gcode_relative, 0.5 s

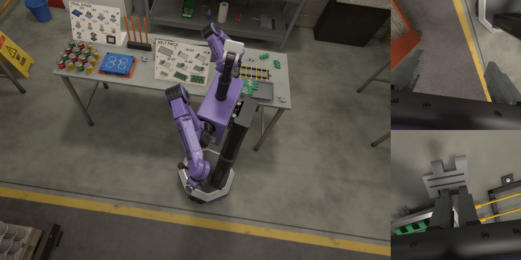R 92 -589 82, 0 0 -100, 8 -100 0, 13. L -7 473 355, 0 0 -100, -29 -96 0, 94. Base. Camera -75 850 1525, 14 -49 -86, -92 -38 7

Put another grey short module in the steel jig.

T1 G91 G1 X-103.2 Y35.2 Z17.1 A0.1 B-0.3 C4.4 S0.1
